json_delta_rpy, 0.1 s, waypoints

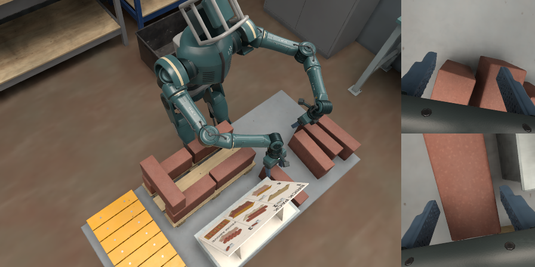R 593 -3 127, 30 0 -95, 1 -100 0, 78. L 493 268 180, -31 -1 -95, 1 100 -1, 78. Base. Camera 814 -721 1536, -37 34 -86, 63 77 4

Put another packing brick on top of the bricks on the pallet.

{"right": {"position": {"x": 0.4, "y": -0.3, "z": -40.6}, "rotation": {"roll": 0.2, "pitch": -0.7, "yaw": -0.4}}, "left": {"position": {"x": 0.0, "y": -0.2, "z": 0.0}, "rotation": {"roll": 0.1, "pitch": -0.8, "yaw": -0.1}}, "base": {"forward": -0.1, "left": -0.1, "turn_left": 0.0}}
